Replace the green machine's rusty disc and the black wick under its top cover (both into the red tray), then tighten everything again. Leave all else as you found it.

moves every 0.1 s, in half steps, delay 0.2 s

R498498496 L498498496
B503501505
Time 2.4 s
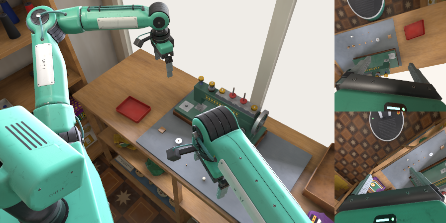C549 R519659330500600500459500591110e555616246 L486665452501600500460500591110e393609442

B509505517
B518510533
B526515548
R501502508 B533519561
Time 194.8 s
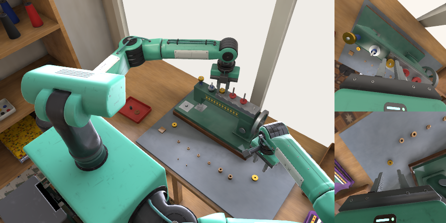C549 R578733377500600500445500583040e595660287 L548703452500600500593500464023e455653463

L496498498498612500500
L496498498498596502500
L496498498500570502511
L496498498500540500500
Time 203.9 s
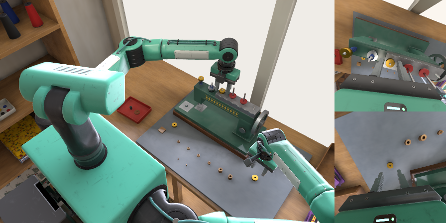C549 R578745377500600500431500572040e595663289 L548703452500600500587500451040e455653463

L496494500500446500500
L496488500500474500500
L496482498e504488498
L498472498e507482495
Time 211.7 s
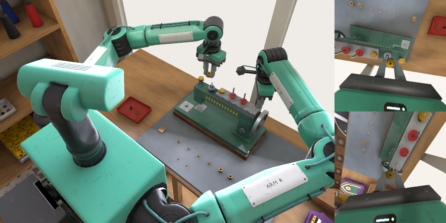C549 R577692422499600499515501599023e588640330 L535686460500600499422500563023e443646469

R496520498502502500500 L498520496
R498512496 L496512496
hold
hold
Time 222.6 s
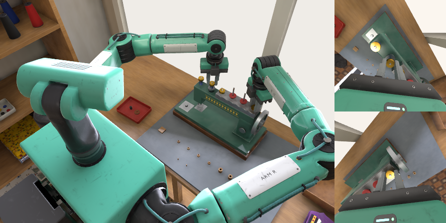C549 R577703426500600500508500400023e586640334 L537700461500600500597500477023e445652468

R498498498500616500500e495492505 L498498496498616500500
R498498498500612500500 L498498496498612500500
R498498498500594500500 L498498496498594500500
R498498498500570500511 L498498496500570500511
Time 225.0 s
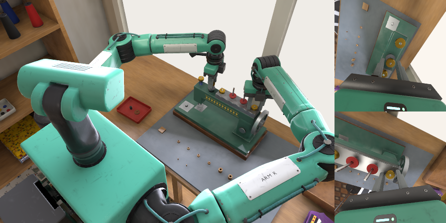C549 R577703426500600500600500493034e586642334 L538700461500600500537500593034e444652468

R498498498500386500500 L498496500500384500500
R498498498500386500500 L498498498502384500500e504504498
R498498498500384500500 L498498498502386500500
R498498498500384500500e498506504 L498498498500386500500e506498497
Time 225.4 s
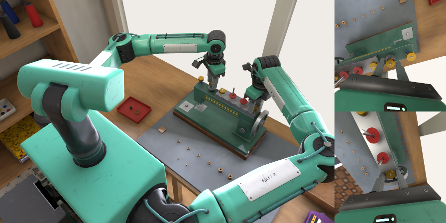C549 R577704426500600500572500569034e586644334 L538700461500600500456500590034e444653468

R498500498500384500500 L498498498500384500500
R498498498500384500500 L498498498500384500500
R498498498500386500500 L498500498502386500500e506504497
R498498498500386500500 L498498498502386500500
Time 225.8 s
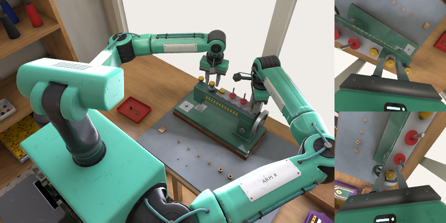C549 R577704426500600500488500599034e587645333 L538700461500600500402500519034e445653468

R498498498500384498500 L498496498502384500500e508500499
R498498498500388498500 L498498498500388500500
R498498500500406500500 L498498498500406498500
R498498500500428500500 L498498498500428498500e506500499
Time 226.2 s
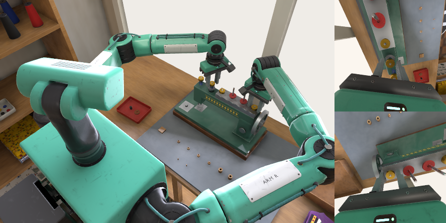C549 R577704426500600500425500566034e587646333 L537700461499600501414500450034e445653468

R498498498500460500500 L498498498502460500500
R498498498500484500500
R498498498 L498498496500498500500
R498498498500500500466 L498498498500500500466
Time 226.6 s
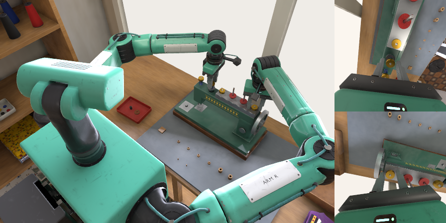C549 R577704426500600500404500529034e587647333 L538700461500600501443500418034e445652468

hold
hold
hold
hold
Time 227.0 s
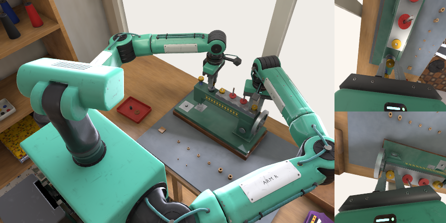C549 R577704426500600500404500528023e587647333 L538700461500600501443500418023e445652468

hold
R498498498500536500500 L498498498500534500500
R498498498500572500500 L498498498500570500500
R498498498500596500500 L498498498498598500500
R498498498500608500500 L498498498498610500500e506500499
R498498498500614500500 L498498498498614500500
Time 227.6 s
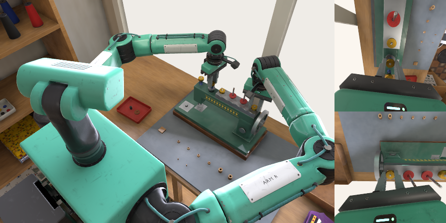C549 R577704426500600500424500565023e587647333 L538700461500600501415500448023e445653468

R498498498500616500500e496494504 L498498498500614500500
R498498498500616500500 L498498498498616500500e506502497
R498498498500616500500 L498498498498616500500
R498498498500614500500 L500498498500614500500e506498497
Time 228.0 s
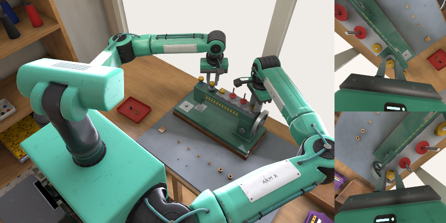C549 R577704426500600500486500599023e587646333 L537700461500600501401500517023e444653468

R498498498500614500500 L500498498500614500500
R498498498502616500500 L500498498500616500500
R498498498500616500500e496502504 L500498498500616500500e506500497
R498498498500616500500 L500498498498616500500
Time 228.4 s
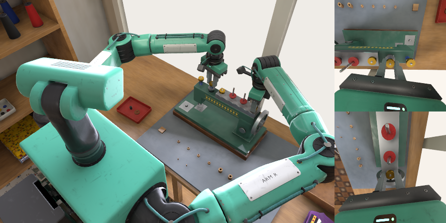C549 R577704426500600500563500578023e586645334 L537700461500600500445500584023e444653468

R498498498500616500500 L500498498498616500500
R498498498500616500500e497492506 L500498498498616500500e506500497
R498498498500616500500 L500498498498616498500
R498498498500616500500 L500498496498616498500
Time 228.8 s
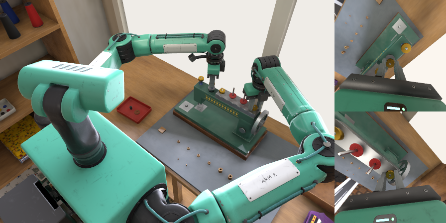C549 R577704426500600499600500506023e586644334 L537700461500600500525500597023e444653468

R498498498500616500500 L500498496498616500500e508502497
R498498498500616500500 L500498496500618500500
R498498498500616500500 L500498496498618500500
R498498498500616500500e496502504 L500498496498616500500e508500497
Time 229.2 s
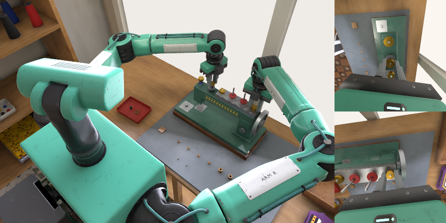C549 R577704426500600500572500431023e586642334 L537700461500600500588500548023e444653468

R498498498500616500500 L500498496498616500500
R498498498500616500500e495490507 L498498496498614500500
R498498498500614500500 L498498496498614500500
R498498498500616500500 L498498496498616500500e504502498
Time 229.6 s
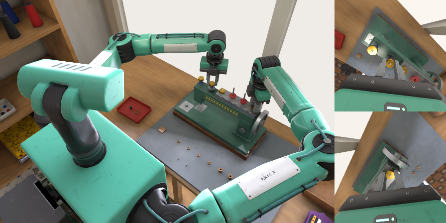C549 R577704426499600500498500400023e586641334 L538700461500600500594500467023e445652468

R498498498500612500500 L498498496498612500500
R498498498500594500500 L498498496498596500500
R498498498500570500511 L498498496498572500511
R498498498500542500500e497504506 L498498496500542500500e506498497
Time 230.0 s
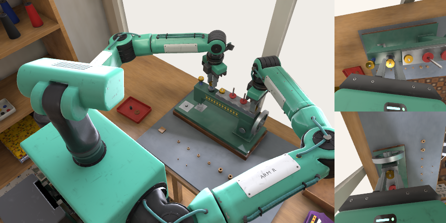C549 R577704426499600500427500432023e586638334 L538700461500600500542500409023e445652468

hold
hold
R498496498500494500500 L498498500498494500500
R498498498500466500500 L498500500500464500500
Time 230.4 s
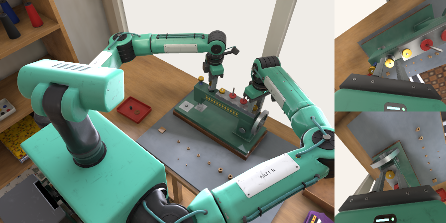C549 R577704426499600500412500453034e585638334 L538700461500600501517501402034e445652468

R498498498500432500500 L498500498500432500500
R500498498500406500500 L498498498500406500500e502502498
R500498498500390498500 L498498498500392500500
R498498498502384498500 L498498498502384500500
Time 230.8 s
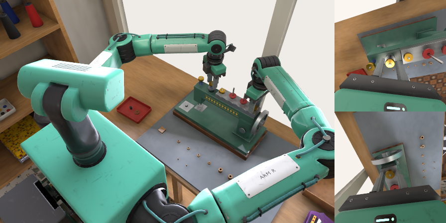C549 R577704426499600500438499421034e586639334 L538700461499600499556500417034e445652468

R496500498500386500500e498512504 L498500498502384500500e506500497
R498498498500386500500 L498496498502384500500
R498498498500384500500 L498496498500384500500
R498498498500384500500e499512506 L498498498500384500500e506502497
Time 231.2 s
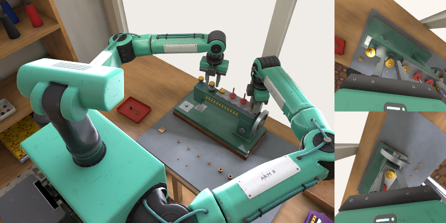C549 R577704426500600500505500400034e586640334 L538700461500600500597500475034e445653468

R498498498500384500500 L498498498500384500500
R498498498500384500500 L498498498502384500500
R500498498500384500500e498510504 L498500498502386500500e506502497
R500498498500384500500 L498498498500386500500
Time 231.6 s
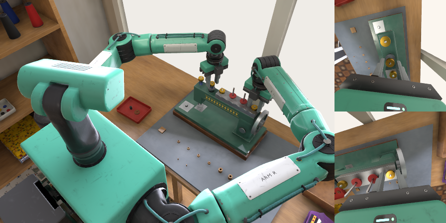C549 R577704426500600500577500437034e586642334 L538700461500600499584500554034e444652468

R498498498500386500500 L498496498500386500500
R498498498500386500500 L498498498500384500500e504504498
R498498498502384500500 L498498498500384500500
R498498498502384500500 L498498498500384500500e506500499
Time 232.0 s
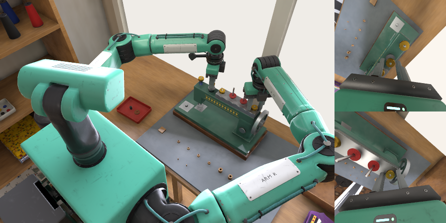C549 R577704426500600499599500514034e586643334 L538700461500600500518500598034e444653468

R498498498500386500500 L498500498502386500500
R498498498500386498500e497506508 L498498498502384500500e506498497
R498498498500384498500 L498498498500384500500
R498498498500382500500 L498496500500384500500
